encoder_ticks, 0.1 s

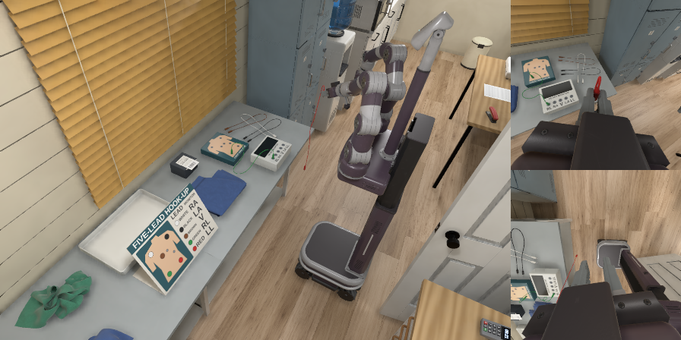R joints 55 -19 41 104 0 52 23, 228 -426 1178, 3 -3 -100, -98 -21 -2, 28. L joints -62 0 12 121 -95 26 115, 354 -156 1268, 71 -41 -58, -51 -86 -1, 11. Torso joints 824. Base. Camera -66 1430 2253, 32 -63 -70, -87 -49 4
2672,1834,2514,3226,2054,2639,2308,28,1346,2042,2183,3425,964,2339,3352,11,824,0,0,2048

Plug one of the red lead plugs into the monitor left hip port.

2672,1833,2514,3227,2054,2639,2308,28,1353,2031,2067,3437,1190,2323,3081,0,824,0,0,2048
